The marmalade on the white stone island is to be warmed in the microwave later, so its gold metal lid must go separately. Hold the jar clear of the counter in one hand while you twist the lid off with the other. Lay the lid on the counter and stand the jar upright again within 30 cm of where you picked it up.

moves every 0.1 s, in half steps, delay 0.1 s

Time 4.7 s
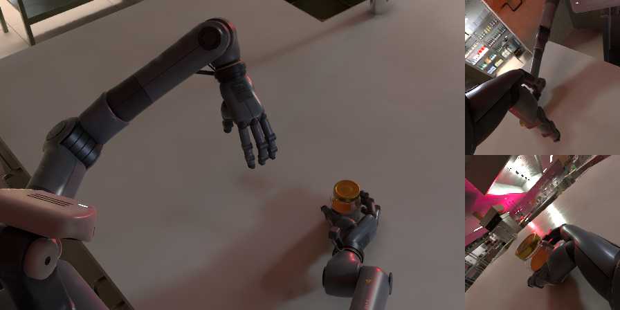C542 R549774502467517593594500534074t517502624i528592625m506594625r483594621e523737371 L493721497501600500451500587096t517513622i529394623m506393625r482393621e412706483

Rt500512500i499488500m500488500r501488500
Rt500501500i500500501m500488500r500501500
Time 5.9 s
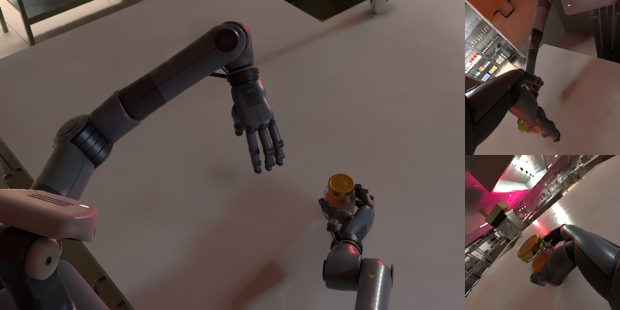C542 R544765501460517590591500541062t515508624i527586625m506587625r484588621e527736366 L499724496501600500463500593096t517513622i529394623m506393625r482393621e417704483

R435488480502464499500t506533495 L546524488502530499500e560484485
R435494479500464500500 L547524489502530499500e565478482
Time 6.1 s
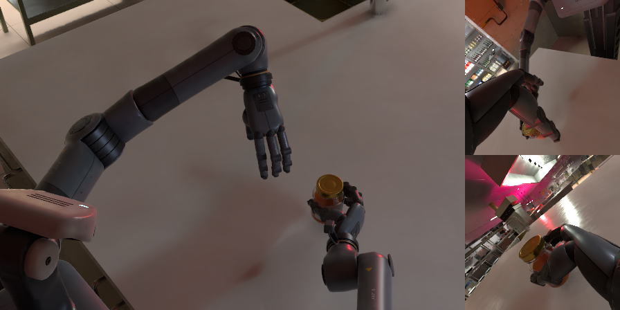C542 R535763498446516583584499555062t515508624i527586625m506587625r484587621e534726364 L505727494501600500476500597096t517513622i529394623m506393625r482393621e427701481

R433496479500464500500 L546522488500530500500e572478475
R437492480500466500500 L544520486502528499500e569482472
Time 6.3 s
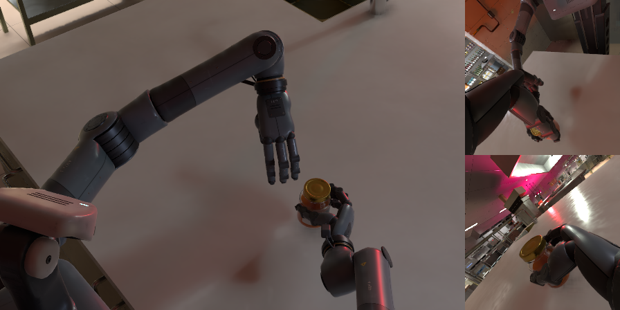C542 R529764496438516577578499563062t516508624i527586625m506587625r484587621e535723365 L509729493501600500485500599096t517513622i529394623m506393625r482393621e431700480

R442494482499470498500 L538518488502524499500
R449494485499476498500 L531514490502520499500
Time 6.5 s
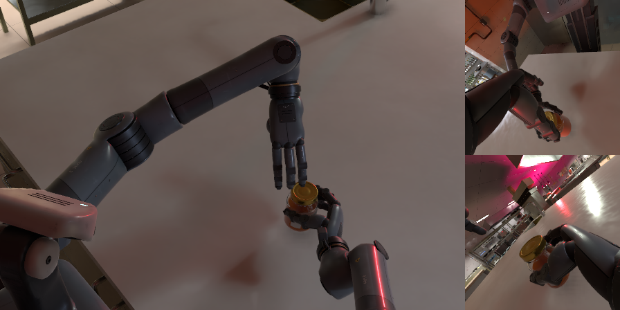C542 R521763493427517567567499574062t516508624i527586625m506587625r484587621e536717367 L515732492501600500497500600096t517513622i529394623m506393625r482393621e442697475

R458494488500486500500 L521510493502514499500
R470494491500494500500 L513506496502510499500
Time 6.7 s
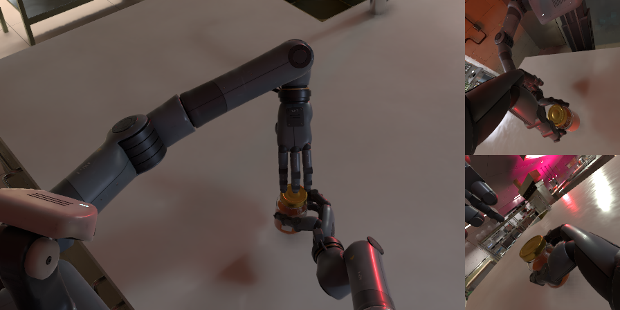C542 R517763492424517563564499577062t516508624i527586625m506587625r484587621e536715367 L517733491501600500502500600096t517513622i529394623m506393625r482393621e445697473

hold
R495498497500498500500
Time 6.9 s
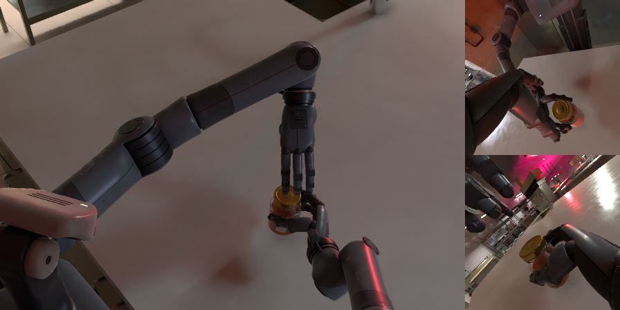C542 R514763491423517562562499578062t516508624i527586625m506587625r484587621e537715367 L518734491501600500505499600096t517513622i529394623m506393625r482393621e448696471

hold
hold
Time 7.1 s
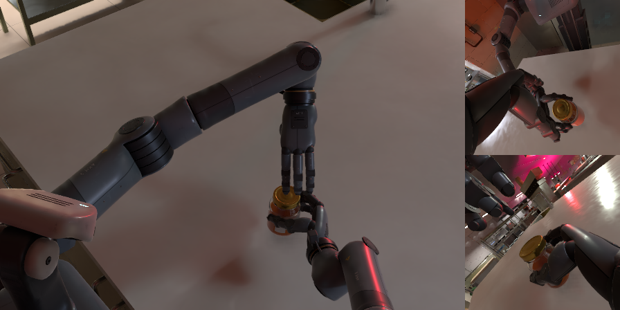C542 R514763491423517561562499579062t516508624i527586625m506587625r484587621e537715367 L518734491501600501505499600096t517513622i529394623m506393625r482393621e448696471

hold
hold
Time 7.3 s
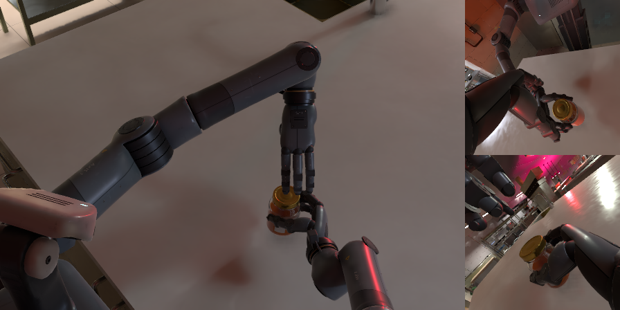C542 R514763491423517561562499579062t516508624i527586625m506587625r484587621e537715367 L518734491501600501505499600096t517513622i529394623m506393625r482393621e448696471

R499496498t506533494r500495500
R499496498 L499498496
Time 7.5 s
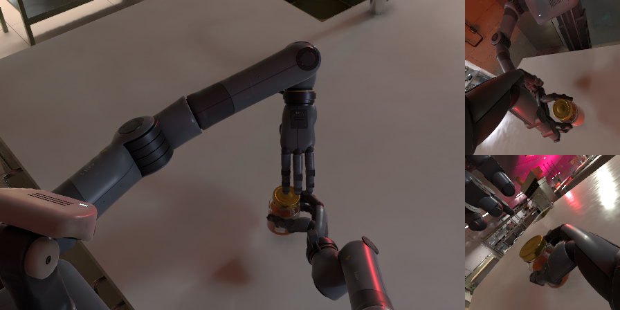C542 R514763491423517561562499579062t517508624i527586625m506587625r484587621e537715367 L518734491501600501505499600096t517513622i529394623m506393625r482393621e448696471

hold
hold
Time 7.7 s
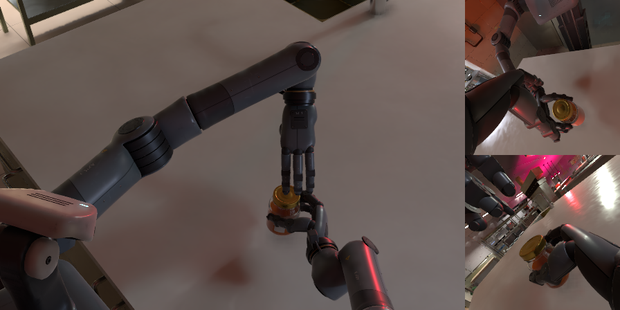C542 R514763491423517561562499579062t518508624i527587625m506587625r484586621e537715367 L518734491501600501505499600096t517513622i529394623m506393625r482393621e448696471

hold
R499502498499500496500
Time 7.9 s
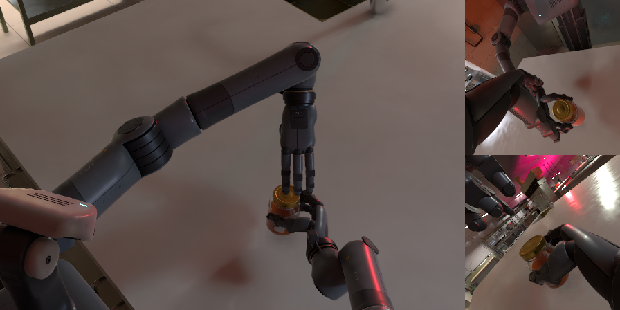C542 R514763491423517561562499579062t518509624i527587625m506587625r484586621e537715367 L518734491501600501505499600096t517513622i529394623m506393625r482393621e448696471

R499510498498500494500
R499516498497500490500t503532494
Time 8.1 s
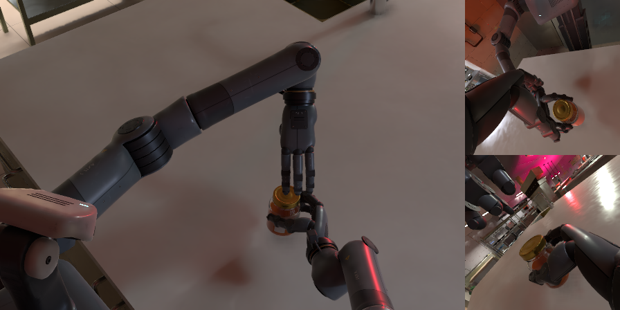C542 R514763491423518561562499579062t518509624i527587625m506587625r484586621e537715367 L518734491501600501505499600096t517513622i529394623m506393625r482393621e448696471

R499518498494500487500
R499516498494500487500
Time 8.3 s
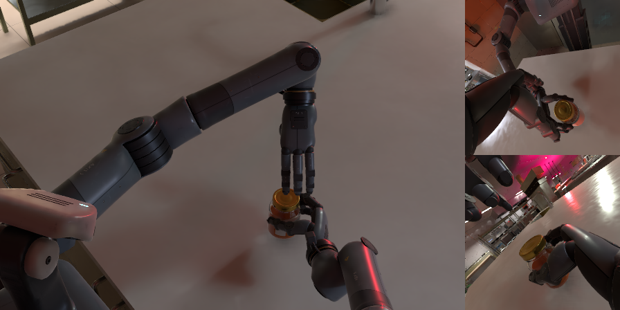C542 R514766491424522561562497579062t518508624i527587625m506587625r484586621e536715367 L518734491501600501505499600096t517513622i529394623m506393625r482393621e448696471

R497516499495500491500
R498516501498500494500
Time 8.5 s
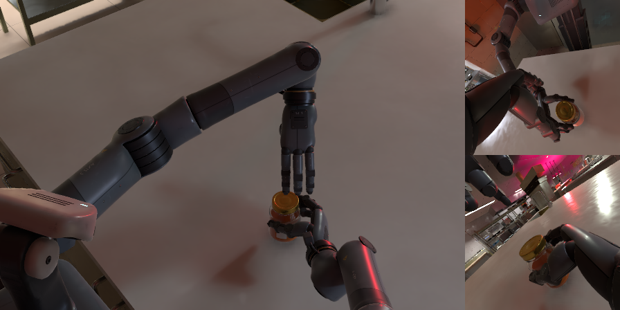C542 R514768491425527560562497579062t518508624i527587625m506587625r484586621e536714368 L518734491501600501505499600096t517513622i529394623m506393625r482393621e448696471

R500514500
R499512498
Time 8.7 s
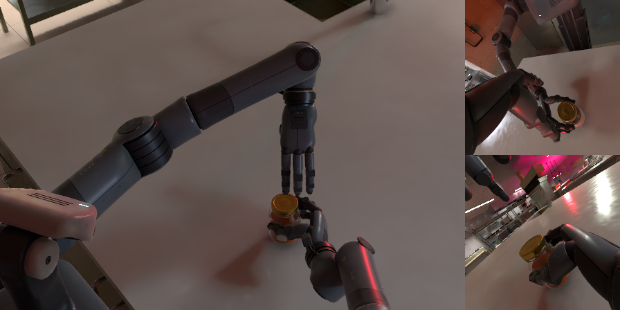C542 R514770491425528560562496579062t518508624i527587625m506587625r484586621e536715368 L518734491501600501505499600096t517513622i529394623m506393625r482393621e448696471

R499508498
R499502498
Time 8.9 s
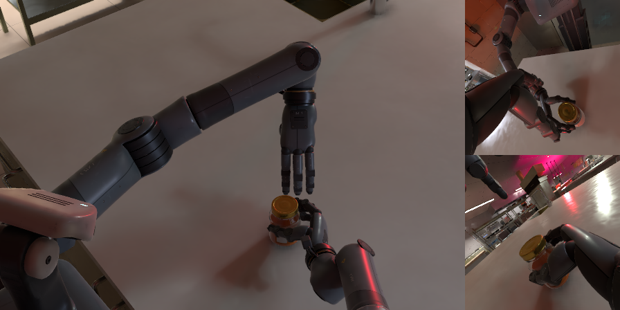C542 R514772491425528560562496579062t518508624i527587625m506587625r484586621e535716369 L518734491501600501505499600096t517513622i529394623m506393625r482393621e448696471

hold
hold
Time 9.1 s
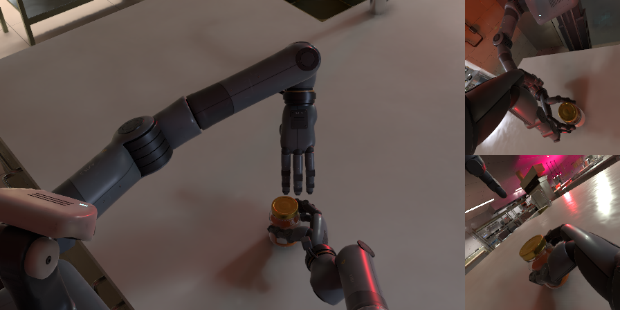C542 R514772491425528560562496579062t518508624i527587625m506587625r484586621e535716369 L518734491501600501505499600096t517513622i529394623m506393625r482393621e448696471

R499500498
R499504498
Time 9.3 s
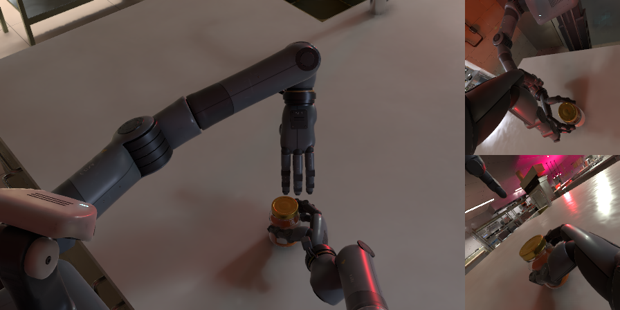C542 R514772491425528560562496579062t518508624i527587625m506587625r484586621e535716369 L518734491501600501505499600096t517513622i529394623m506393625r482393621e448696471

R499506498t502532495
R499498498
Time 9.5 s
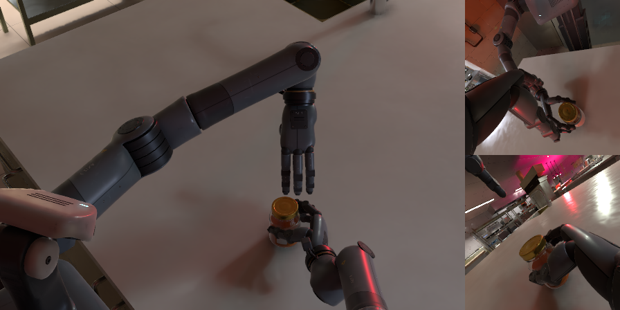C542 R514773491425528560562496579062t518508624i527587625m506587625r484586621e535717369 L518734491501600501505499600096t517513622i529394623m506393625r482393621e448696471

hold
hold
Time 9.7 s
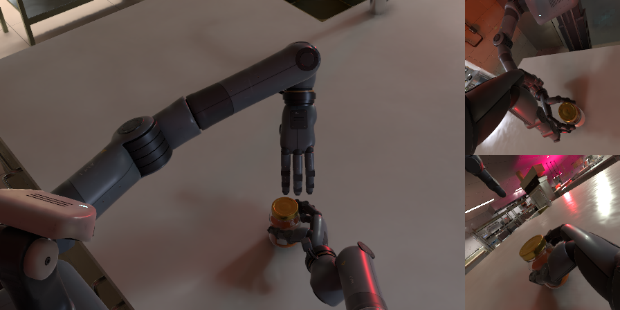C542 R514772491425528560562496579062t517508624i527587625m506587625r484586621e535717368 L518734490501600501505499600096t517513622i529394623m506393625r482393621e448696471

hold
hold
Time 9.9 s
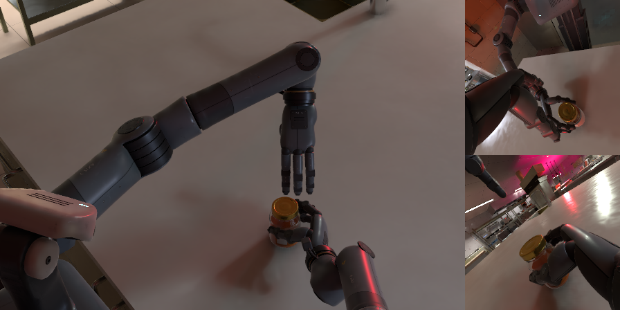C542 R514772491425528560562496579062t517508624i527587625m506587625r484586621e535717368 L518734491501600501505499600096t517513622i529394623m506393625r482393621e448696471

hold
R498500501t502528496i499484499m500493499r500496500
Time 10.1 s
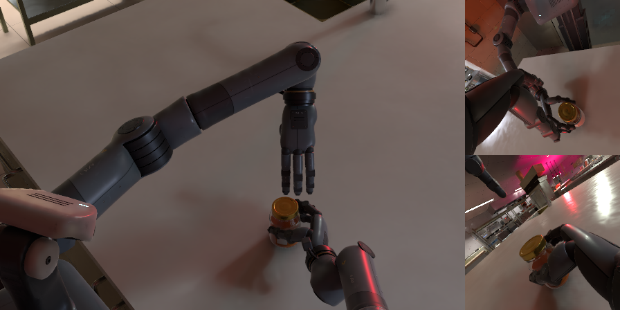C542 R514772491425528560562496579062t517508624i527587625m506587625r484586621e535717368 L518734490501600501505499600096t517513622i529394623m506393625r482393621e448696471

Rt501512500i499493500m500497500r500498500
R498498501t500499500i500501500m500501500r500501500
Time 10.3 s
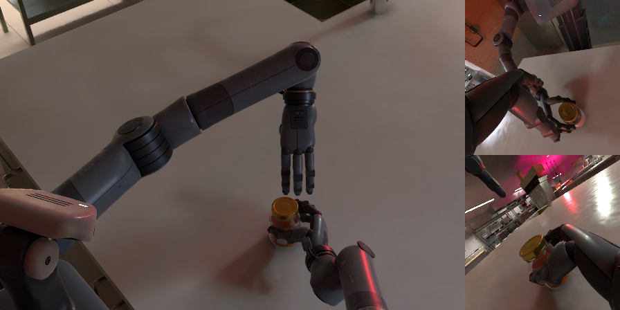C542 R514772491425528560562496579062t517508624i527587625m506587625r484586621e535717369 L518734490501600501505499600096t517513622i529394623m506393625r482393621e448696471

Rt500499500i500501500
Rt500499500i500502500m500502500r500502500
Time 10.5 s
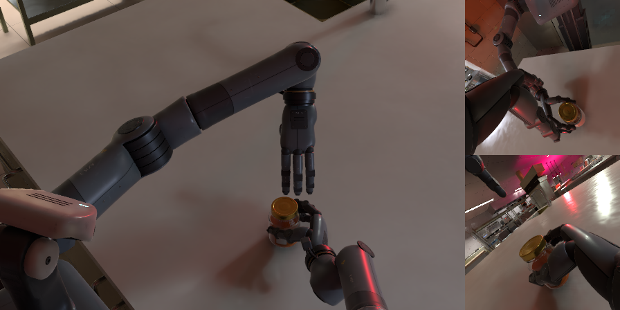C542 R514772491425528560562496579065t517506624i527588625m506588625r484587621e535717369 L518734490501600501505499600096t517513622i529394623m506393625r482393621e448696471

Rt500499500i500502500m500502500r500503500
Rt500496500i500504500m500505500r500505500
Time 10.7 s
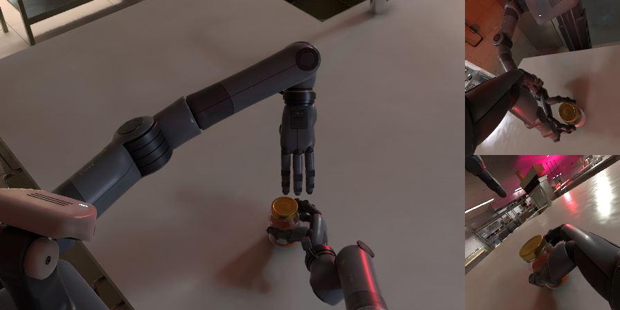C542 R514772491425528560562496579067t517505624i527590625m506589625r484588621e535717369 L518734490501600501505499600096t517513622i529394623m506393625r482393621e448696471

Rt500490500i501509500m500510500r499510500
Rt500487500i501512500m500513500r499512500
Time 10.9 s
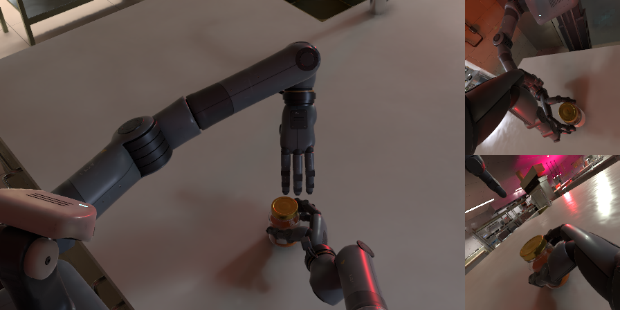C542 R514772491425528560562496579075t517502624i528593625m506594625r483593621e535717369 L518734490501600501505499600096t517513622i529394623m506393625r482393621e448696471

Rm500508500r499508500
Rt500496500i500502500m500503500
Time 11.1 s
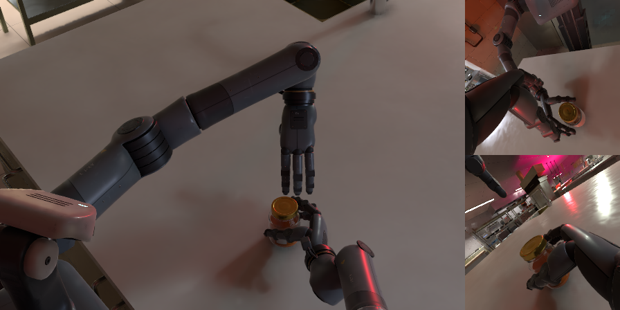C542 R514772491425528560562496579090t517494624i529601625m506600625r483599621e535717369 L518734490501600501505499600096t517513622i529394623m506393625r482393621e448696471

hold
hold
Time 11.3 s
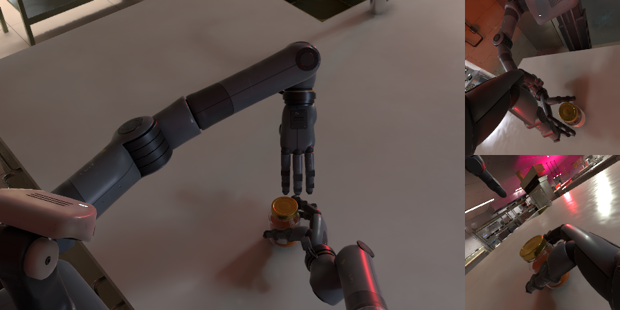C542 R514772491425528560562496579093t517492623i529601625m506602625r483601621e535717369 L518734490501600501505499600096t517513622i529394623m506393625r482393621e448696471

hold
hold
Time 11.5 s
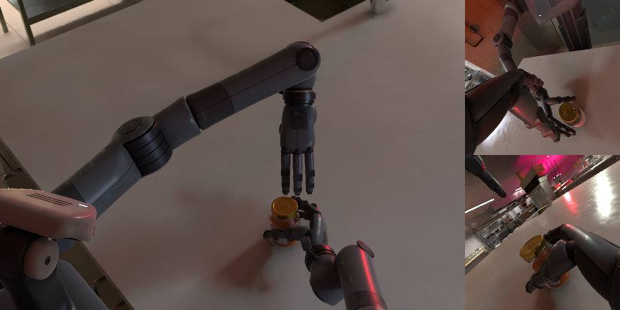C542 R514772491425528560562496579092t517493624i528600625m506601625r483601621e535717369 L518734490501600501505499600096t517513622i529394623m506393625r482393621e448696471

hold
hold
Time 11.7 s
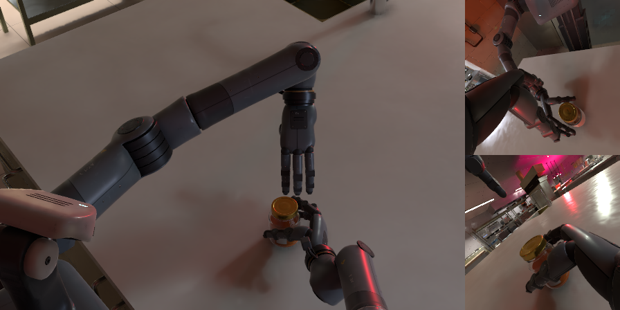C542 R514772491425528560562496579092t517493624i528600625m506601625r483601621e535717369 L518734490501600501505499600096t517513622i529394623m506393625r482393621e448696471

R500500500501500502500
R500504500502500506500
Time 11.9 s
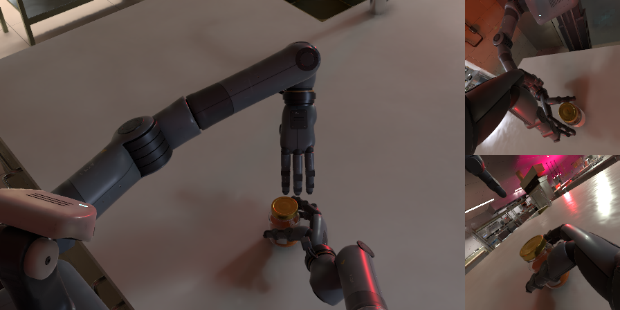C542 R514772491425528560562496579092t517493624i528600625m506601625r483601621e535717369 L518734490501600501505499600096t517513622i529394623m506393625r482393621e448696471

R500508500504500511500
R500508500504500513500
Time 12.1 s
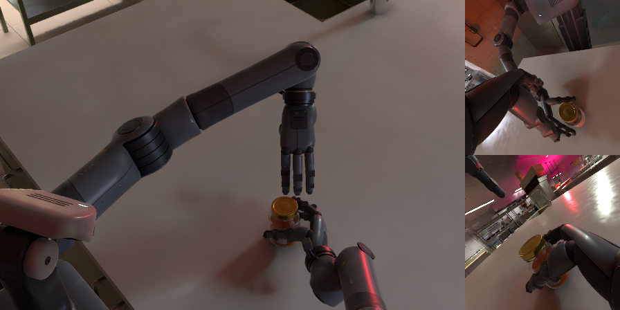C542 R514773491424526560562497579092t517493624i528600625m506601625r483601621e534717369 L518734490501600501505499600096t517513622i529394623m506393625r482393621e448696471

R500508500504500513500
R500506500505500509500
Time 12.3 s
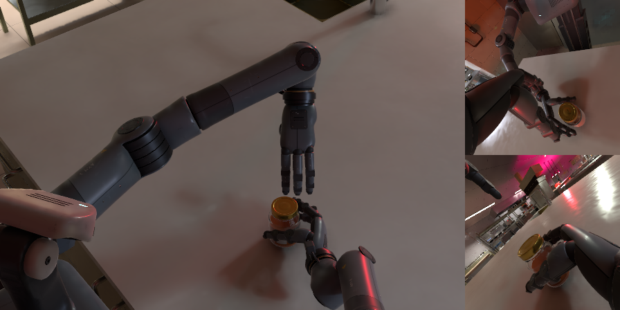C542 R514774491423519561562500579092t517493624i528600625m506601625r483601621e533720370 L518734490501600501505499600096t517513622i529394623m506393625r482393621e448696471

R500502500504500505500
R500500500
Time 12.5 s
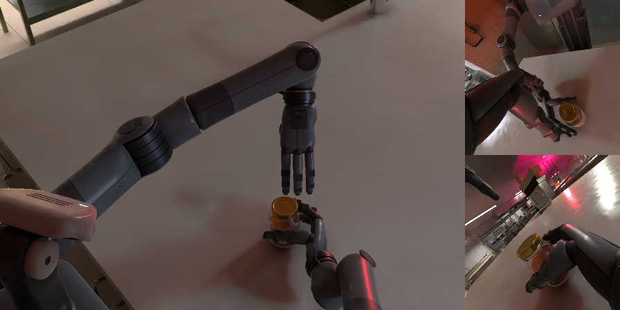C542 R514774491423517561562500579092t517493624i528600625m506601625r483601621e532721370 L518734490501600501505499600096t517513622i529394623m506393625r482393621e448696471

hold
R500500500
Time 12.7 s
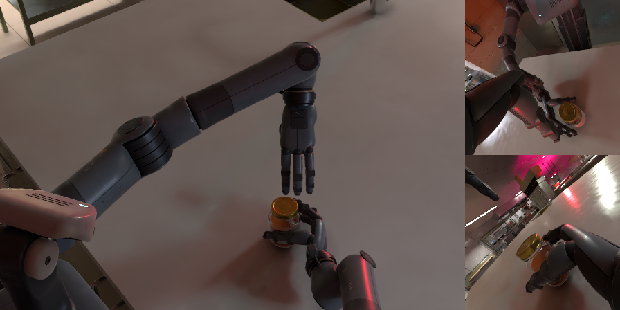C542 R514774491422517561562500579092t517493624i528600625m506601625r483601621e532722370 L518734490501600501505499600096t517513622i529394623m506393625r482393621e448696471

hold
hold
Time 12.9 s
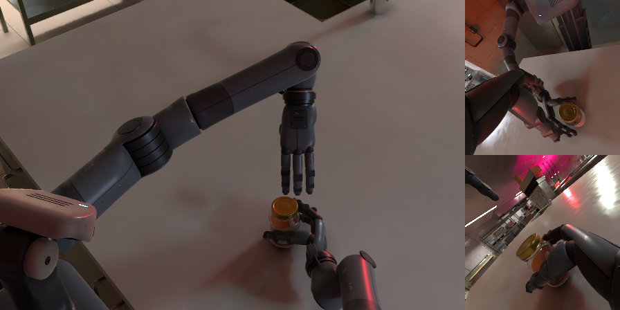C542 R514774491422517561562500579092t517493624i528600625m506601625r483601621e532722370 L518734490501600501505499600096t517513622i529394623m506393625r482393621e448696471

Rt500504500i500497500m500496500r500496500
Rt500510500i499491500m500490500r501490500
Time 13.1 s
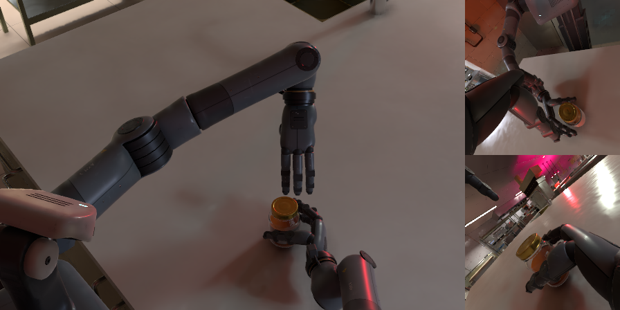C542 R514774491422517561562500579091t517493624i528600625m506601625r483601621e532722370 L518734490501600501505499600096t517513622i529394623m506393625r482393621e448696471

Rt500511500i499490500m500488500r501488500
Rt500510500i499491500m500488500r501489500
